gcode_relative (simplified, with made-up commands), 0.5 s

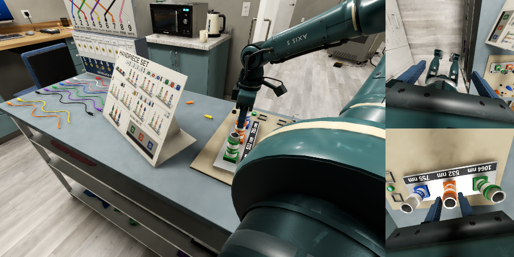R 298 -527 111, 1 0 -100, -38 92 -1, 39. L 352 7 401, 0 0 -100, 0 -100 0, 110. Base. Head -47 38. Camera 88 -63 454, 54 -58 -62, -73 -68 0

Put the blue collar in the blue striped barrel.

T1 G91 G1 X-0.2 Y0.0 Z11.3 A0.0 B0.0 C0.0 S45.5
